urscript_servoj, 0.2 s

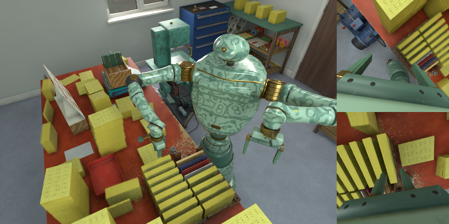R joints 101 47 -114 108 109 -83 122, 449 -241 210, 3 -3 -100, -60 -80 0, 39. L joints 122 60 -99 126 130 -107 100, 407 246 412, 24 0 -97, 1 -100 0, 110. Torso joints 387. Base. Camera 1023 156 1156, -64 -35 -68, -45 89 -4
servoj([1.7599, 0.8267, -1.9952, 1.8802, 1.9052, -1.4561, 2.1297]) # right
rq_move(165) # right
servoj([2.1320, 1.0418, -1.7313, 2.2028, 2.2764, -1.8605, 1.7537]) # left
rq_move(0) # left
set_torso([0.387])
set_base([0.000, 0.000, 0.0000])

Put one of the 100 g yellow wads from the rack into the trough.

servoj([1.6887, 0.7894, -1.9784, 1.7773, 1.8981, -1.4029, 2.0533]) # right
servoj([2.1335, 1.0433, -1.7311, 2.2058, 2.2778, -1.8608, 1.7554]) # left
